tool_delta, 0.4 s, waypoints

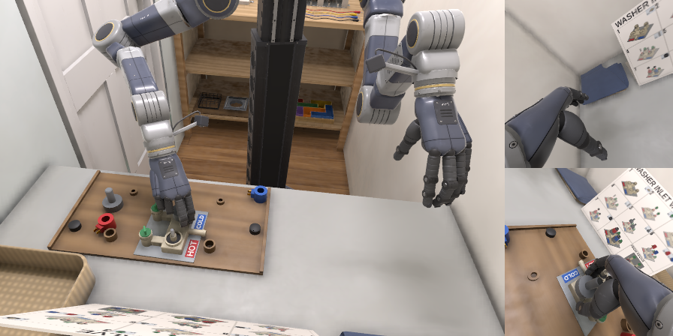R -139 608 529, 0 100 1, 41 1 -91, 56, tips 15 11 124, 24 82 125, 6 82 125, -10 40 65, -22 39 58. L 297 401 438, -1 100 -2, -14 1 99, 96, tips 15 12 123, 21 -106 124, 4 -106 125, -13 -107 122, -28 -104 102. Base. Camera 657, 3 67 74, 100 -4 0

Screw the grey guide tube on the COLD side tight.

R498501499499500424501t500500500i501501500m500501500r500500501l501500501 L500500500 B500500500
